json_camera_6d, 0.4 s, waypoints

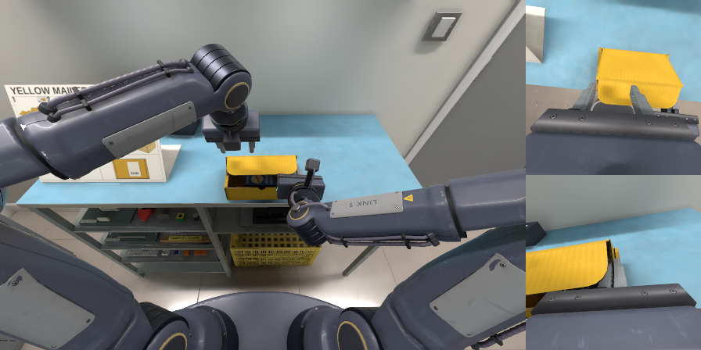R 92 -18 591, 0 -50 87, 100 5 2, 2. L -63 -68 503, -1 31 95, 100 -2 2, 59. Base. Head 0 49. Camera 535, 0 -66 -75
{"right": {"position": [0.092, -0.018, 0.591], "rotation": [0.055, -0.867, -0.495, 0.998, 0.050, 0.024], "gripper": 0.002}, "left": {"position": [-0.063, -0.068, 0.503], "rotation": [-0.028, -0.951, 0.309, 1.000, -0.022, 0.023], "gripper": 0.059}, "base": [0.000, 0.000, 0.000], "head": [-0.002, 0.849]}

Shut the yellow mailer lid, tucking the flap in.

{"right": {"position": [0.092, -0.018, 0.591], "rotation": [0.064, -0.867, -0.494, 0.998, 0.056, 0.031], "gripper": 0.022}, "left": {"position": [-0.023, -0.057, 0.538], "rotation": [-0.034, -0.932, 0.361, 0.999, -0.026, 0.025], "gripper": 0.080}, "base": [0.000, 0.000, 0.000], "head": [-0.003, 0.850]}
